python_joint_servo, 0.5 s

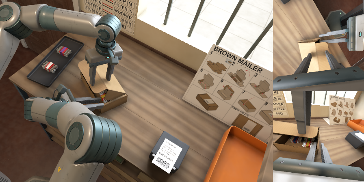R joints 129 -14 -109 114 -109 89 -45, 543 139 97, 84 -9 -53, -10 -99 0, 20. L joints 120 32 -101 86 121 -103 -41, 590 198 160, -15 2 -99, -98 10 15, 62. Torso joints 505. Base. Camera 334 -271 888, 40 39 -83, 79 -60 10
right.servo_j([2.255, -0.242, -1.905, 1.996, -1.905, 1.550, -0.781])
right.gripper.move(0.020)
left.servo_j([2.091, 0.562, -1.762, 1.508, 2.114, -1.796, -0.720])
left.gripper.move(0.062)
torso.move(0.505)
base.move(0.000, 0.000, 0.000)

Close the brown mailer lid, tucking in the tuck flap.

right.servo_j([2.127, 0.190, -1.795, 2.035, -1.833, 1.238, -1.087])
right.gripper.move(0.007)
left.servo_j([2.091, 0.561, -1.763, 1.506, 2.114, -1.796, -0.722])
